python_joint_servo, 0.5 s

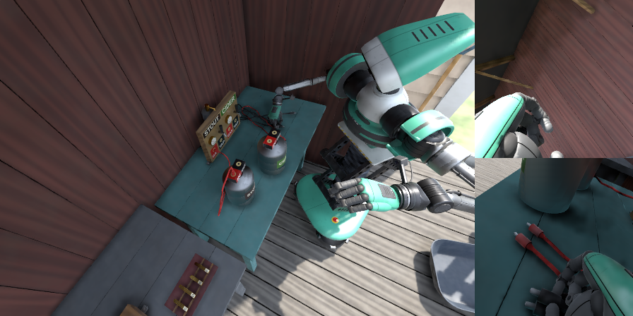R joints -36 41 32 102 91 -69 -54, 265 -417 774, -16 23 -96, 83 55 -1, 3, tips 17 33 106, 18 60 108, 6 43 67, -9 40 60, -21 40 54. L joints 99 99 -65 119 93 -23 10, 497 336 1339, 78 -27 -57, -53 19 -82, 14, tips 17 -27 106, 17 -68 107, 7 -44 74, -10 -40 66, -22 -39 59. Torso joints 286. Base. Camera 748 513 1898, -11 -58 -81, -94 33 -11
right.servo_j([-0.635, 0.718, 0.562, 1.776, 1.588, -1.212, -0.942])
right.gripper.move(0.003)
right.move_thumb(0.017, 0.033, 0.106)
right.move_index(0.018, 0.060, 0.108)
right.move_middle(0.006, 0.043, 0.067)
right.move_ring(-0.009, 0.040, 0.060)
right.move_little(-0.021, 0.040, 0.054)
left.servo_j([1.732, 1.724, -1.143, 2.084, 1.627, -0.406, 0.172])
left.gripper.move(0.014)
left.move_thumb(0.017, -0.027, 0.106)
left.move_index(0.017, -0.068, 0.107)
left.move_middle(0.007, -0.044, 0.074)
left.move_ring(-0.010, -0.040, 0.066)
left.move_little(-0.022, -0.039, 0.059)
torso.move(0.286)
base.move(0.000, 0.000, 0.000)

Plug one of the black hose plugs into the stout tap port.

right.servo_j([-0.700, 0.693, 0.662, 1.758, 1.631, -1.271, -1.016])
right.gripper.move(0.000)
right.move_thumb(0.018, 0.039, 0.103)
right.move_index(0.019, 0.054, 0.105)
right.move_middle(0.006, 0.044, 0.063)
right.move_ring(-0.010, 0.042, 0.056)
right.move_little(-0.021, 0.040, 0.052)
left.servo_j([1.732, 1.724, -1.143, 2.084, 1.625, -0.406, 0.174])
left.move_thumb(0.017, -0.026, 0.106)
left.move_middle(0.006, -0.044, 0.074)
left.move_ring(-0.010, -0.041, 0.066)
left.move_little(-0.021, -0.039, 0.059)
